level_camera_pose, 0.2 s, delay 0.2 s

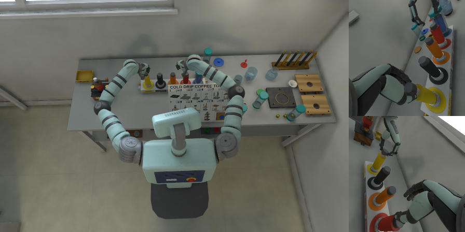R 33 1205 839, 0 100 0, -61 0 79, 40, tips 12 13 105, 17 66 105, 4 66 106. L -199 1240 844, 0 100 0, -53 0 -85, 22, tips 12 -22 104, 18 -56 105, 4 -57 106. Base. Camera 1419, -1 92 40, 100 1 0
R508801460500600500439500579040t500500500i500500500m500500500 L450810461500600500447500415022t500500500i500500500m500500500 B500500500

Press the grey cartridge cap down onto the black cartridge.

L450812461500600500447500415007t501489497i499506499m500504499
